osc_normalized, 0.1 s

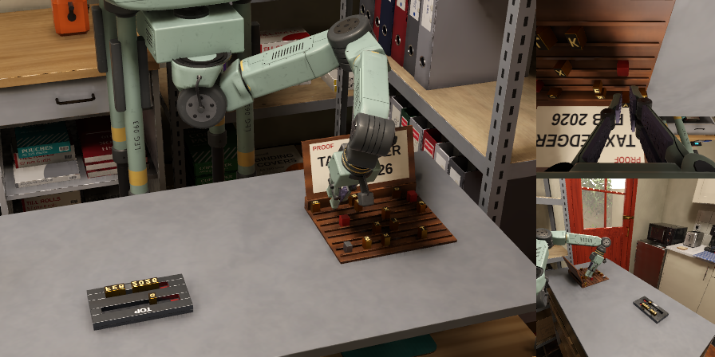R 580 181 67, -55 2 -84, -4 -100 0, 11. Base. Camera 1943 -467 998, -81 29 -51, 34 94 0

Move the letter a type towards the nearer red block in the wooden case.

[0.000, 0.000, -0.016, 0.000, 0.000, 0.000, 0.84, 0.000, 0.000, 0.000]
